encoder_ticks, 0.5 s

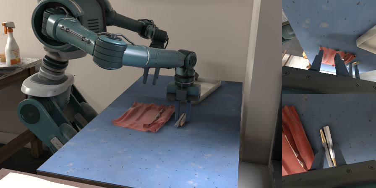R joints 78 44 -93 92 -99 79 -30, 490 -220 17, 0 0 -100, 98 -19 0, 26. L joints 65 40 -80 119 87 -61 -28, 344 8 75, -11 -58 -81, 98 -19 0, 32. Torso joints 317. Base. Camera 502 -1341 475, -13 94 -32, 99 15 1
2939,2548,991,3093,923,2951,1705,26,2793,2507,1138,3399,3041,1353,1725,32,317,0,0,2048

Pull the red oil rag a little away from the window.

2946,2550,995,3097,928,2958,1706,41,2794,2502,1138,3394,3041,1353,1725,26,317,0,0,2048
